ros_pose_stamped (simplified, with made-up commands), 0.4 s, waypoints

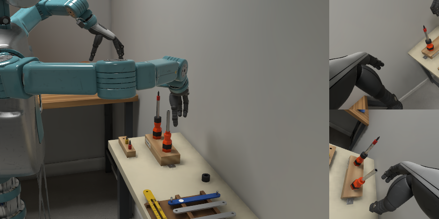R 579 -151 178, 5 -4 -100, 59 80 0, 70, tips 15 3 124, 24 88 125, 6 89 125. L 420 246 291, 0 0 -100, -100 0 0, 96, tips 15 12 123, 21 -106 124, 4 -106 125. Base. Camera 91 -1351 705, 32 88 -36, 94 -33 3
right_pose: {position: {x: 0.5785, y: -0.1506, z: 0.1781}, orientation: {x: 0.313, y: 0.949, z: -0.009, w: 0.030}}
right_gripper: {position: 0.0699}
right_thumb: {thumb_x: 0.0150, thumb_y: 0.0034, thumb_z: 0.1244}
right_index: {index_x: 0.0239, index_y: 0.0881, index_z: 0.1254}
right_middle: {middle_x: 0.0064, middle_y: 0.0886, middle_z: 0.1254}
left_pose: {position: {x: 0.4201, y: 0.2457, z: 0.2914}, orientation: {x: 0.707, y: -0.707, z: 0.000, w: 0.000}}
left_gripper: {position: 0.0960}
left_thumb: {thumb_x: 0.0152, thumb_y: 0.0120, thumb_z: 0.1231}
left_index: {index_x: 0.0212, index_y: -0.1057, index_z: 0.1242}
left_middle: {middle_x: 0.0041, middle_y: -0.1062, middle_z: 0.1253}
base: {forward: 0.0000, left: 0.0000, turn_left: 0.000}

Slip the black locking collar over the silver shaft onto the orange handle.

right_pose: {position: {x: 0.6087, y: -0.2191, z: 0.1043}, orientation: {x: 0.220, y: 0.973, z: -0.017, w: 0.074}}
right_gripper: {position: 0.0407}
right_thumb: {thumb_x: 0.0151, thumb_y: 0.0198, thumb_z: 0.1246}
right_index: {index_x: 0.0239, index_y: 0.0750, index_z: 0.1255}
right_middle: {middle_x: 0.0064, middle_y: 0.0759, middle_z: 0.1255}
left_pose: {position: {x: 0.4204, y: 0.2458, z: 0.2917}, orientation: {x: 0.707, y: -0.707, z: 0.000, w: 0.000}}
base: {forward: -0.0002, left: -0.0002, turn_left: 0.000}
